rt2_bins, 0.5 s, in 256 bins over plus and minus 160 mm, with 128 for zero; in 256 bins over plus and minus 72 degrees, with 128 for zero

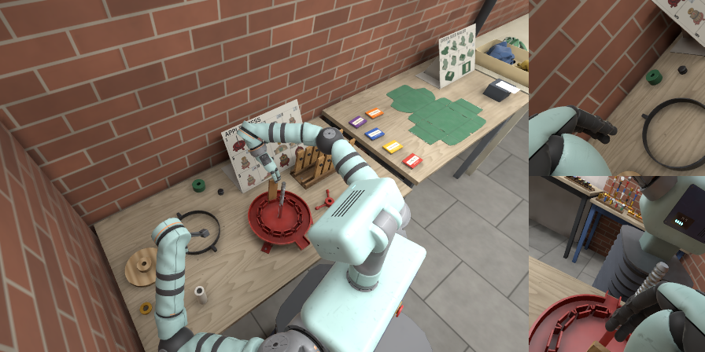R 500 -257 218, -14 -27 -95, -91 41 2, 26, tips 12 20 105, 18 59 106, 3 58 105. L 527 168 270, -3 -4 -100, -94 34 1, 81, tips 13 10 103, 18 -89 104, 3 -90 105. Base. Camera 63 346 1092, 41 -50 -76, -75 -66 3

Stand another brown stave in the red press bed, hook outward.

0 133 94 126 134 125 193 172 128 128 128 128 128 128 128 128 128 128 128 128 128 128 128 0 128 128 128 128 128 128 128 128 128 128 128 128
